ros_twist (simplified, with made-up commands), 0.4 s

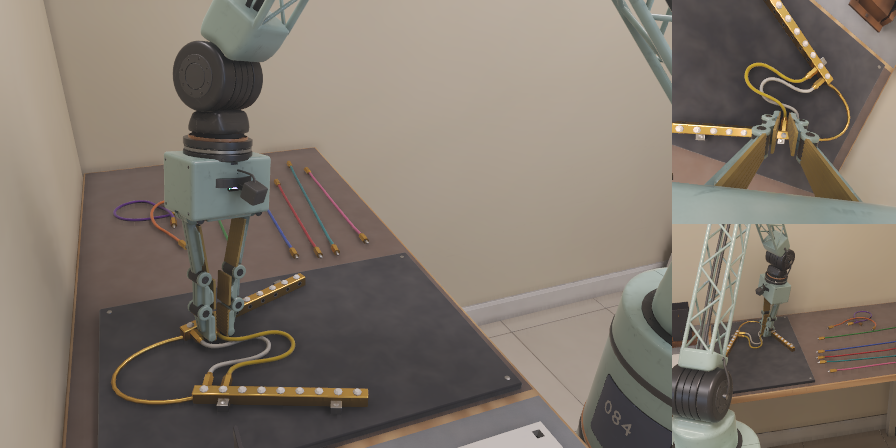R 692 -259 41, 13 20 -97, 92 35 19, 16. Base. Camera 751 385 547, -31 -82 -48, -94 34 2

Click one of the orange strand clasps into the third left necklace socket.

twist: {linear: {x: -0.010, y: -0.069, z: 0.102}, angular: {x: -0.09, y: 0.03, z: 0.00}}
gripper: {position: 0.045}
cmd_vel: {linear: {x: 0.000, y: 0.000}, angular: {z: 0.000}}
